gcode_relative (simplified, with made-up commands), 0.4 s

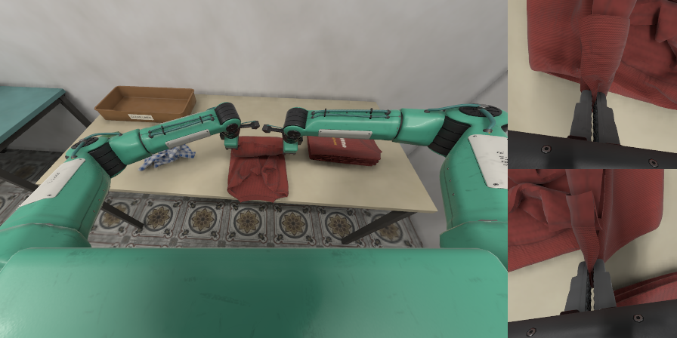R 613 -136 938, 32 -2 -95, 95 -3 32, 5. L 639 83 936, 31 -1 -95, -95 3 -31, 4. Base. Head 0 55. Camera 128 0 1485, 57 0 -82, 0 -100 0

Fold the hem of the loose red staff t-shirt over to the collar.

T1 G91 G1 X-30.7 Y2.6 Z-12.3 A-0.4 B-7.5 C-0.4 S0.0
T2 G91 G1 X-32.6 Y3.1 Z-12.7 A0.0 B-7.4 C-0.5 S1.8
